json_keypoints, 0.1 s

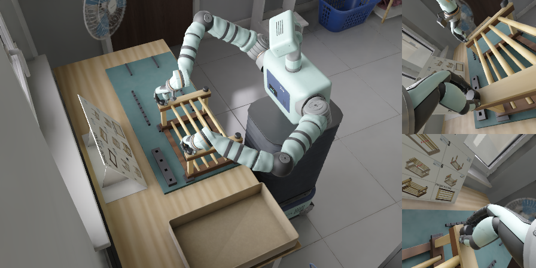R 601 -214 200, 0 0 -100, 63 -78 0, 19, tips 11 24 104, 18 55 105, 4 57 105. L 601 95 200, 0 0 -100, -36 93 0, 19, tips 16 -25 104, 16 -58 105, 3 -54 105. Base. Camera 1005 1002 1489, -29 -58 -76, -90 43 1
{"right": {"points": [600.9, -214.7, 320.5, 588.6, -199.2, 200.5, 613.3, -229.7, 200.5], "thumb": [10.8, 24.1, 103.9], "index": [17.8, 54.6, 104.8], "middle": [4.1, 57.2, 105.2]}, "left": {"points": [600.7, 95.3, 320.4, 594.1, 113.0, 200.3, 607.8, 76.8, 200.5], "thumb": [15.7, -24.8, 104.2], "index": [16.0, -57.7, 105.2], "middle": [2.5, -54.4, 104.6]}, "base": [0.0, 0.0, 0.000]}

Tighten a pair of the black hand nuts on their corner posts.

{"right": {"points": [599.5, -214.3, 320.3, 594.0, -203.8, 200.3, 605.1, -224.4, 200.3], "thumb": [19.2, 50.5, 92.6], "index": [16.6, 37.1, 98.1], "middle": [3.9, 44.2, 100.1]}, "left": {"points": [599.4, 94.3, 320.9, 597.7, 106.4, 201.0, 602.0, 83.1, 200.9], "thumb": [10.7, -50.7, 93.2], "index": [16.6, -36.8, 97.5], "middle": [3.5, -47.0, 101.3]}, "base": [0.1, 0.0, 0.000]}
